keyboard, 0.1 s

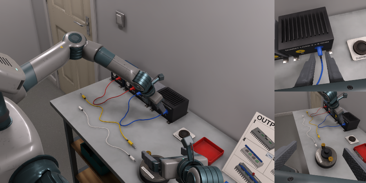R 113 683 613, -26 53 80, 96 10 24, 128. L 152 878 1091, 43 85 32, 60 0 -80, 27. Base. Camera 974, 2 58 81, 100 -3 0

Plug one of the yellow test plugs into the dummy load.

L> a9 r7 s6 e4
